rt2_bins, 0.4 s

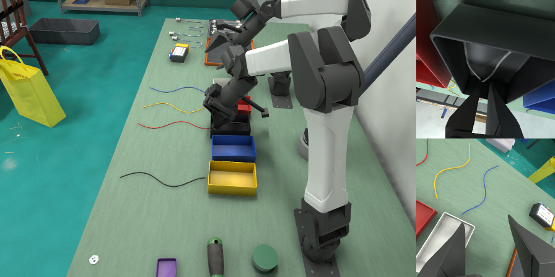R 309 -307 920, 63 3 -77, 55 -72 42, 75. L 283 -72 828, 56 -11 -82, 7 99 -9, 15. Camera 299 598 1406, 2 -72 -69, -100 -4 2

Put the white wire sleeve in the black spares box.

0 128 128 128 128 128 128 0 116 133 129 138 132 123 146
